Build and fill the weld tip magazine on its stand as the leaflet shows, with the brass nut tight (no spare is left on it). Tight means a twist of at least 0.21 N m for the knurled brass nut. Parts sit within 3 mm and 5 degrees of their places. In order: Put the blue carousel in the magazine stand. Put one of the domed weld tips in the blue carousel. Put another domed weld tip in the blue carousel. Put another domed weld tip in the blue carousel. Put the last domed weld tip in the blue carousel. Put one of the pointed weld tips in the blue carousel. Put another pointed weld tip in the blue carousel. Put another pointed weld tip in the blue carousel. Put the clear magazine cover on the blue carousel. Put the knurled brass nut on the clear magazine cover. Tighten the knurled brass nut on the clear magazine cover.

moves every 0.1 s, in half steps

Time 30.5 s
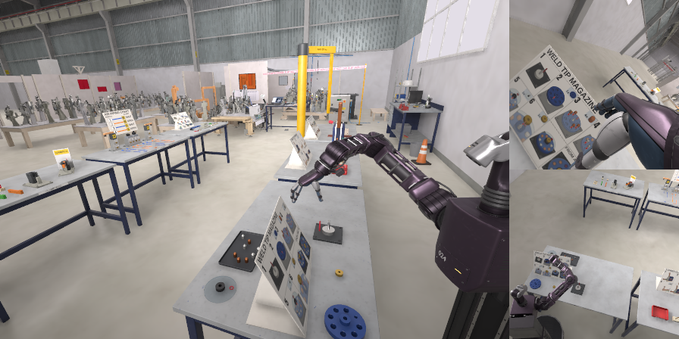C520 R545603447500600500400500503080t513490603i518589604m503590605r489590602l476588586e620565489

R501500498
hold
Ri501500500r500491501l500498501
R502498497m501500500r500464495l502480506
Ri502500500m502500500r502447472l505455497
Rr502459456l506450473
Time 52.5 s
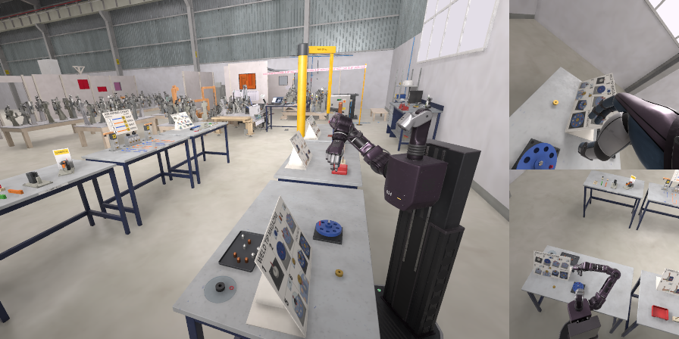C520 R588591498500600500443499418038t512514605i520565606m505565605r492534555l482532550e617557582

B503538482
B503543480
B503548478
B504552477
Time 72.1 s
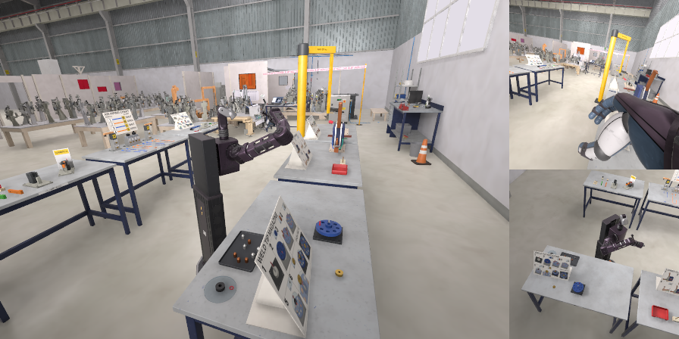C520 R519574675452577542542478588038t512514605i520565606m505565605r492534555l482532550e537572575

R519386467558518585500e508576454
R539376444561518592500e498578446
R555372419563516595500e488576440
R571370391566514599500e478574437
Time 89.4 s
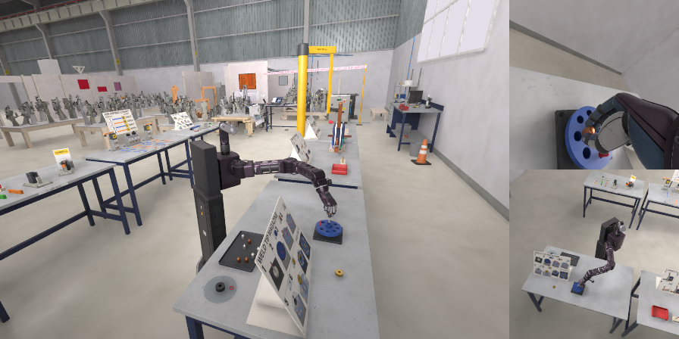C520 R590662516500600500541500409008t513528604i520548606m505549605r492535547l482535543e550622597

R501522498e499506497
R497506501e500498496
hold
Rt500511497r500501499l500500499
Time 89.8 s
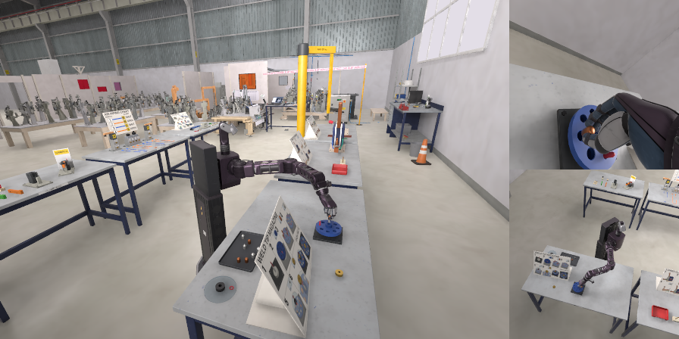C520 R590664516500600500541500409008t513528604i520548606m505549605r492535547l482535543e550623597

hold
hold
R496498500
hold
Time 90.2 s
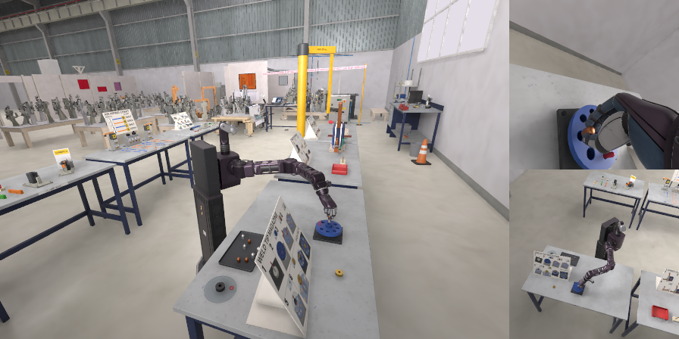C520 R590664516500600500541500409008t512528604i520548606m505549605r492536547l481535542e550623597

R496498500
hold
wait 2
R499506502
R500514500
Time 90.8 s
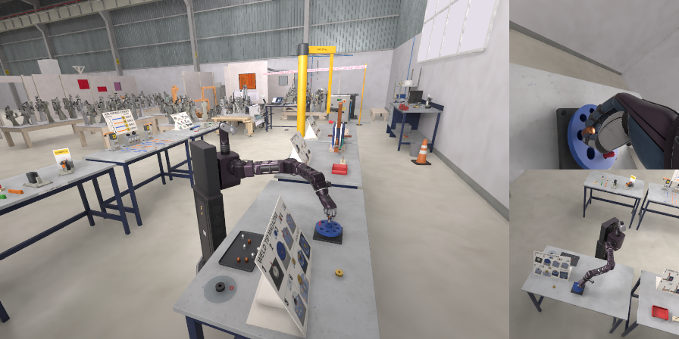C520 R590665516500600500541500409008t512528604i520548606m505549605r492536547l481535542e550623597

R500518500
R499516502
R497516501
R497514501t502511496r500501500
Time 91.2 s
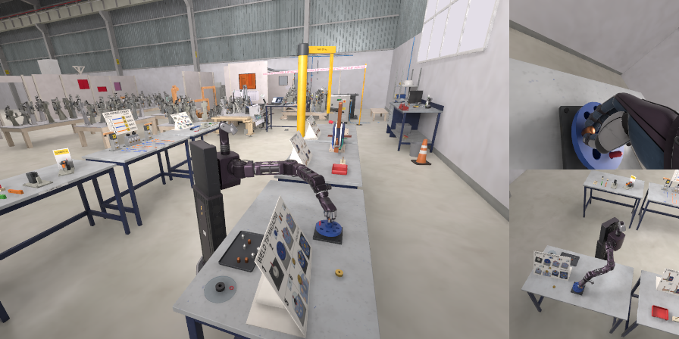C520 R590669516500600500541500409008t512528604i520548606m505549605r492536547l481535542e550625597

R497508501
hold
hold
Rt501508498i499495498m500496498
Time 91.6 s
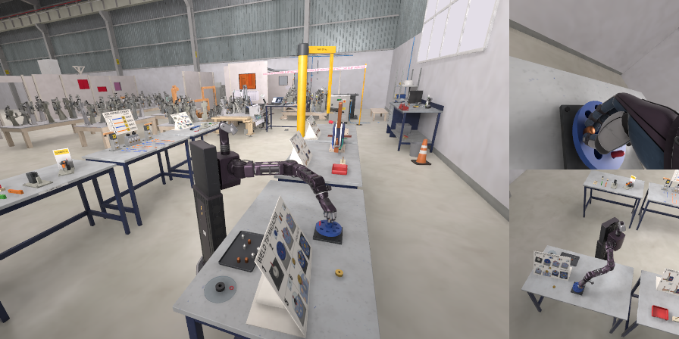C520 R590670516500600500541500409008t513528604i520548606m505549605r492536547l481535542e550626597

R499496502t500503499i500498499m500499499
R499494502t500499500i500501500m500501500
R497490501t500497500i500503500m500503500
R496470503t500495500i500505500m500505500
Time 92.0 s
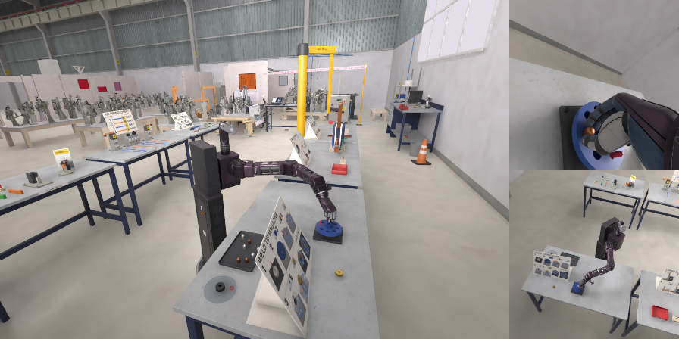C520 R590669516500600500541500409012t513525604i520550606m505551605r492536547l481535542e550626597

R492446502t500495500i500508500m500506500r500498503l500499503
R470428504500502500500t500499500i500505500m500504500r500499503
R443426507500504500500r500498506l501499505
R413448511500506500500t500501500r500500504l501499502e496454532
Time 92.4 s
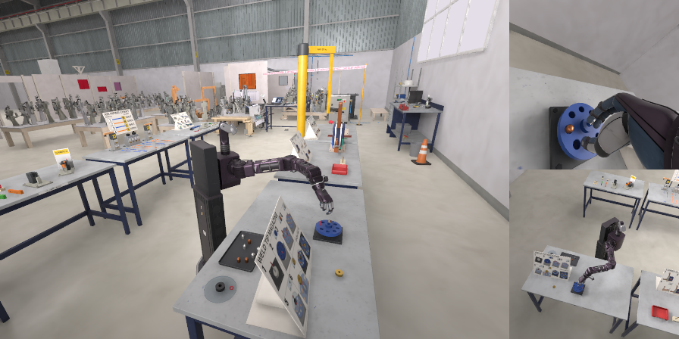C520 R585657516500600500540500408021t513522604i520556606m505557605r492535550l482534546e550619599

R392476513500508500500r500500502l500500501
R382496514502510501500r500500502l500500501
R379502515501510503500
R379504515499510502500
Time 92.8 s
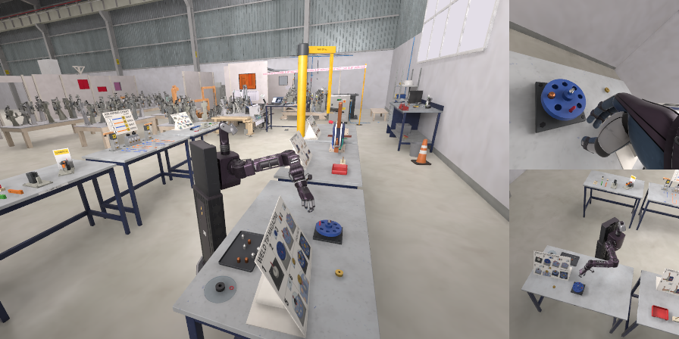C520 R563654518501600500535500406021t512523604i520556606m505557605r492534554l482533548e549612606

R380504513500510500500r500500501l500500501
R380506513502512501500r500500501l500500501
R380506513501512503500l500500501
R382506514501512503500l501500501
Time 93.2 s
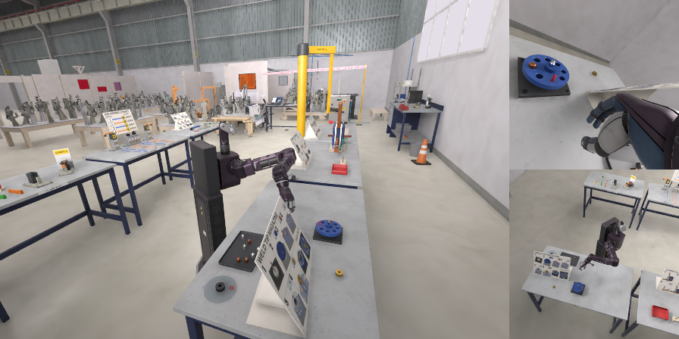C520 R539655521501600500527500404021t512523604i520556606m505557605r492534555l482533549e548609606

R379506515501512503500
R380504513502512501500
R380504508500512500500
R383508492499512502500
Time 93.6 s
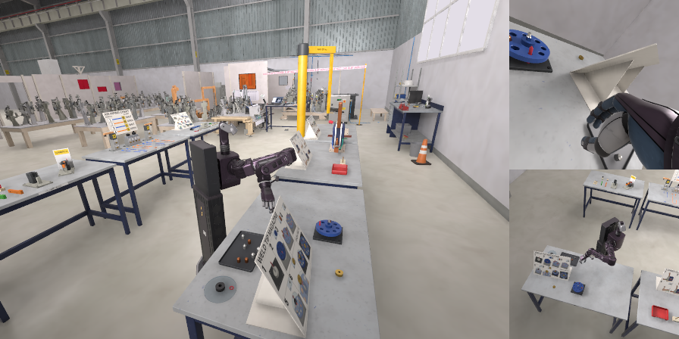C520 R512656523501600500519500402021t512523604i520556606m505557605r492534555l482533550e547607598

R390510470501514503500e474480400
R411510438502514501500e461474391
R431512415500512500500e458492391
R450512396499512502500e462514401
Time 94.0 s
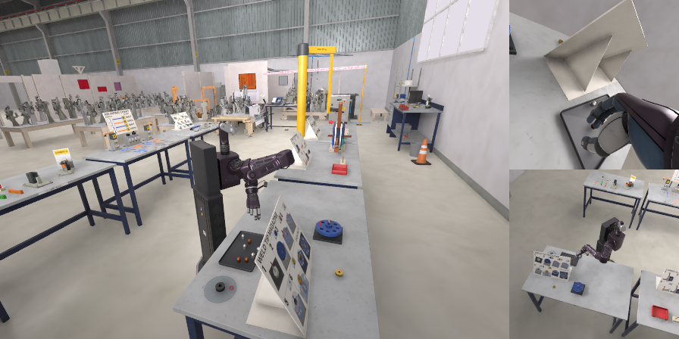C520 R495658509501600501510500400021t512523604i520556606m505557605r492534555l482533550e541603577

R466512389499512502500
R473510389497510501500
R474510387498510499500
R474510387498510499500
